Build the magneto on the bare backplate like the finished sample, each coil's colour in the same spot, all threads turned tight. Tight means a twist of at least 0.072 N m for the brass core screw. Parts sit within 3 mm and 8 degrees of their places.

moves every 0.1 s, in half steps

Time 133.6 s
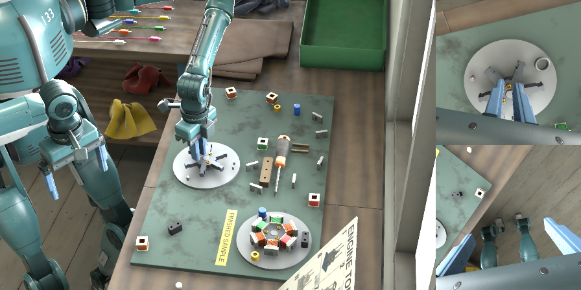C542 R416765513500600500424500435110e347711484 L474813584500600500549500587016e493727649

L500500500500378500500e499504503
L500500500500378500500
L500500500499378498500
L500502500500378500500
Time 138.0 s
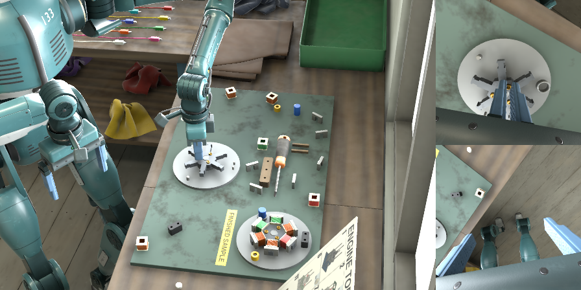C542 R416765513500600500424500435110e347711484 L474814584500600500506500600007e493728649

L500500500502614499500
L500500500500616500500
L500500500500616500500e502490499
L500500500500616500500
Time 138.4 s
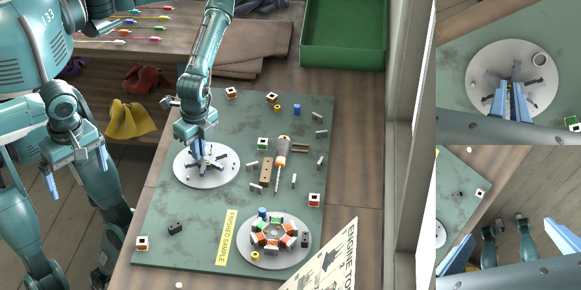C542 R416765513500600500424500435110e347711484 L474814584500600501577500563007e494726648

L500500500500614500500
L500500500500602500500
L500500500500586500500e501492494
L500500500500552500500
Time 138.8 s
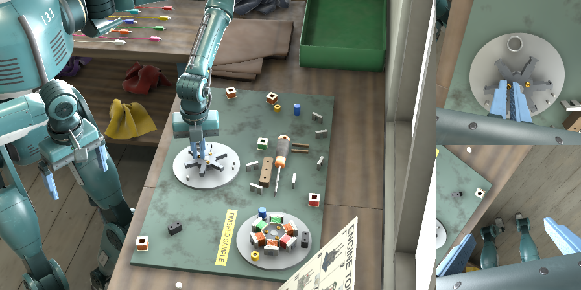C542 R416765513500600500424500435110e347711484 L474814584500600500600500495007e494725648

L500500500500520500500
hold
hold
L500500500500500500510
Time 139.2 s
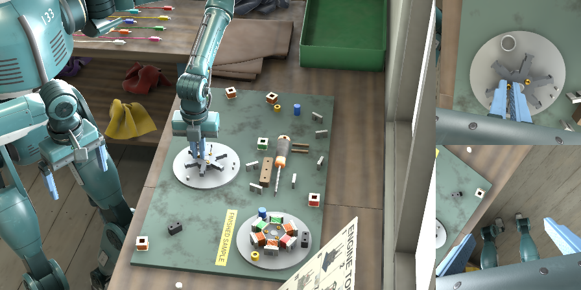C542 R416765513500600500424500435110e347711484 L474814584500600500599500486007e494724647

L500500500500500500508
hold
hold
L500500500500494500500
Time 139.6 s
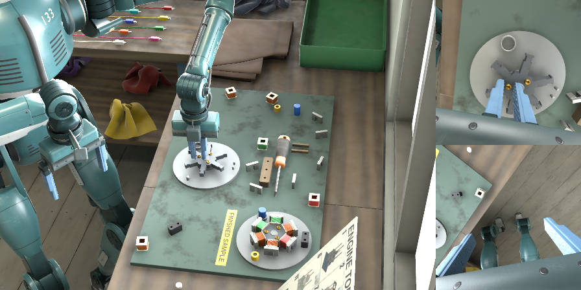C542 R416765513500600500424500435110e347711484 L474814584500600500599500487015e494724647

L500500500500466500500
L500500500501434502500
L500500500500406500500
L500500500500392500500e500502500
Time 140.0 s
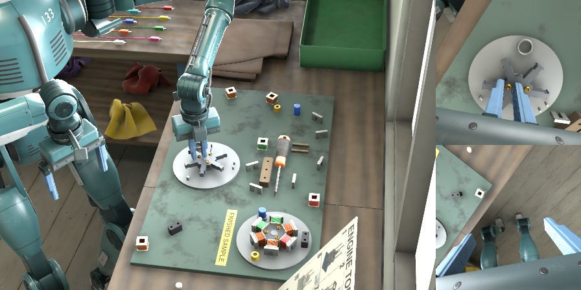C542 R416765513500600500424500435110e347711484 L474814584500600501593500537015e494726648

L500500500500386500500
L500500500500384500500
L500500500500384500500
L500500500500384500500
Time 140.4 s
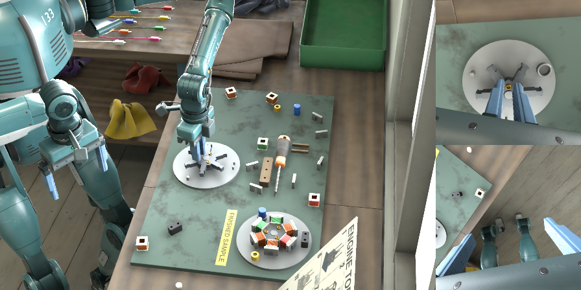C542 R416765513500600500424500435110e347711484 L474814584500600501535500594015e493727649

L500500500500384500500e499504503
L500500500500384500500
L499500498500386500500
L500500500500384500500
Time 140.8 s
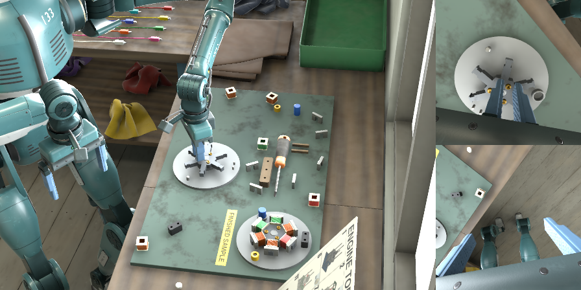C542 R416765513500600500424500435110e347710484 L474814584500600501455499589015e493729649

L500500500500384500500e499504498
L500500500500384500500
L500500500500384500500
L501500502500384500500
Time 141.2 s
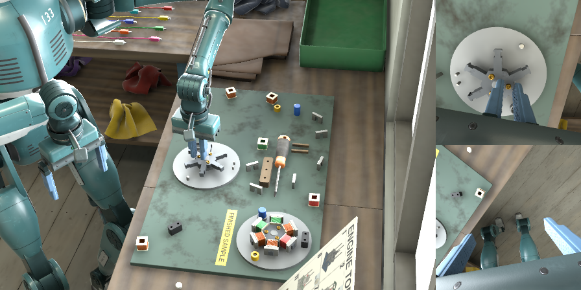C542 R416765513500600500424500435110e347710484 L474814584500600501404500526015e493730650

L500500500500384500500e500502500
L499500498500384500500
L499500498500384500500
L500500500500386500500
